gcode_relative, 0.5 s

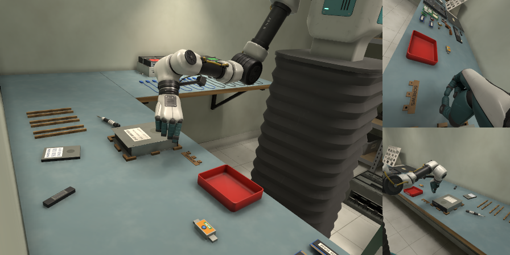R 497 -201 862, 3 4 -100, 56 83 5, 0, tips 18 37 106, 19 52 107, 7 45 64, -10 42 57, -21 38 54. Base. Camera 978 338 1226, -66 -64 -40, -72 68 9

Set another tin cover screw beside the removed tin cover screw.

G91 G1 X-51.0 Y49.5 Z-35.4 A0.1 B-0.1 C8.9 S0.0
